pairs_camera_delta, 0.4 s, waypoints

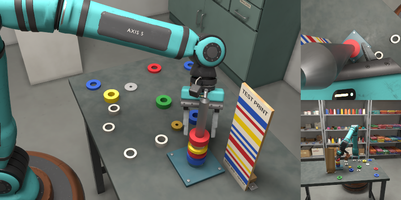R 135 87 920, -4 97 25, -99 -7 14, 63. Camera 812, 1 -75 -66

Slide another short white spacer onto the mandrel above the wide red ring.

position x=-1 y=+3 z=+3 rotation rx=+0.0 ry=-0.1 rz=+0.0 grip=+10
